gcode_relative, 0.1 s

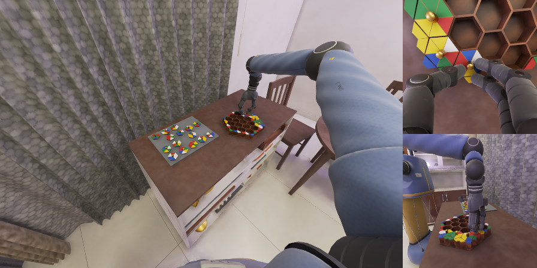R 982 -510 60, -1 6 -100, 14 99 6, 11, tips 0 -18 175, 15 18 178, -15 12 176. Base. Head -10 42. Camera 140 -21 662, 73 -13 -67, -17 -98 0

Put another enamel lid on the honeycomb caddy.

G91 G1 X-0.2 Y0.6 Z9.5 A0.0 B0.0 C0.0 S12.4
